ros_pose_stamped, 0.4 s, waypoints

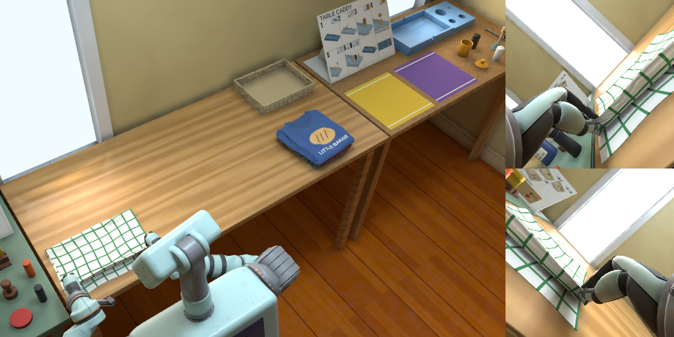R 504 -83 35, 54 0 -84, 84 0 54, 0, tips 11 31 105, 15 41 105, 4 41 106. L 506 176 35, 54 1 -84, -84 -1 -54, 0, tips 12 -32 105, 17 -43 106, 2 -39 106. Base. Camera -451 310 1491, 52 -44 -73, -59 -80 6
right_pose: {position: {x: 0.5038, y: -0.0834, z: 0.0352}, orientation: {x: 0.677, y: 0.680, z: 0.198, w: 0.197}}
right_gripper: {position: 0.0000}
right_thumb: {thumb_x: 0.0114, thumb_y: 0.0309, thumb_z: 0.1055}
right_index: {index_x: 0.0145, index_y: 0.0415, index_z: 0.1050}
right_middle: {middle_x: 0.0035, middle_y: 0.0410, middle_z: 0.1060}
left_pose: {position: {x: 0.5055, y: 0.1763, z: 0.0346}, orientation: {x: -0.682, y: 0.676, z: -0.195, w: 0.199}}
left_gripper: {position: 0.0000}
left_thumb: {thumb_x: 0.0121, thumb_y: -0.0320, thumb_z: 0.1049}
left_index: {index_x: 0.0168, index_y: -0.0433, index_z: 0.1058}
left_middle: {middle_x: 0.0020, middle_y: -0.0387, middle_z: 0.1057}
base: {forward: 0.0000, left: 0.0000, turn_left: 0.000}

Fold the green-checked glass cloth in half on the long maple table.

right_pose: {position: {x: 0.5069, y: -0.0835, z: 0.0589}, orientation: {x: 0.677, y: 0.680, z: 0.200, w: 0.199}}
right_gripper: {position: 0.0005}
right_thumb: {thumb_x: 0.0138, thumb_y: 0.0498, thumb_z: 0.0985}
right_index: {index_x: 0.0160, index_y: 0.0299, index_z: 0.1004}
right_middle: {middle_x: 0.0040, middle_y: 0.0350, middle_z: 0.1029}
left_pose: {position: {x: 0.5090, y: 0.1771, z: 0.0584}, orientation: {x: -0.681, y: 0.676, z: -0.196, w: 0.200}}
left_thumb: {thumb_x: 0.0144, thumb_y: -0.0488, thumb_z: 0.0985}
left_index: {index_x: 0.0163, index_y: -0.0307, index_z: 0.1007}
left_middle: {middle_x: 0.0037, middle_y: -0.0336, middle_z: 0.1030}
base: {forward: -0.0006, left: 0.0000, turn_left: 0.000}
